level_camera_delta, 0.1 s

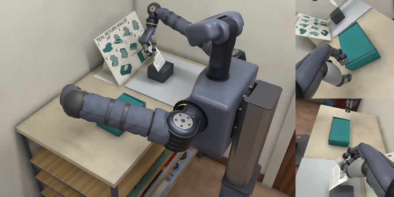R 32 926 1498, 36 92 -16, -77 19 -61, 0, tips 19 49 121, 23 68 125, 6 47 124, -10 42 57, -22 42 52. L -240 1030 1144, 3 100 4, -50 5 -86, 31, tips 14 -24 125, 24 -70 125, 6 -70 125, -10 -40 66, -21 -39 60. Base. Camera 1980, 0 64 77, 100 0 0

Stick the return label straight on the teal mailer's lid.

R488503467489458500501t498504498i500498499m500497498r501501499l500500500 L504499510514500491499t500500500i500500500m500500500r500500500l500500500 B500500500
